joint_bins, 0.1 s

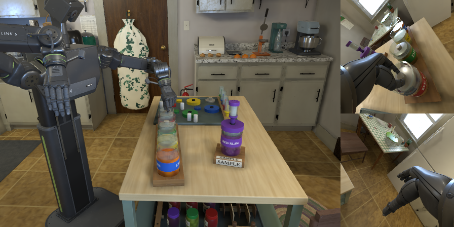R joints 156 55 -140 118 86 -81 89, 478 -308 1185, 0 0 -100, 79 -62 0, 81, tips 13 -10 103, 18 89 104, 3 90 105, -11 90 102, -24 88 86. L joints 48 64 -50 121 66 -64 16, 478 210 985, 0 1 -100, -82 58 0, 9, tips 13 -23 104, 13 -52 106, 6 -37 53, -9 -36 47, -19 -36 42. Torso joints 748. Base. Camera 1117 -711 1447, -51 76 -39, 84 55 -2

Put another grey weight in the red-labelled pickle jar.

128 128 128 128 128 128 128 255 128 128 128 128 128 128 128 128 128 128 128 128 128 128 128 128 128 128 128 128 128 128 33 128 129 128 128 128 128 128 128 128 128 128 128 128 128 128 128 128 128 128
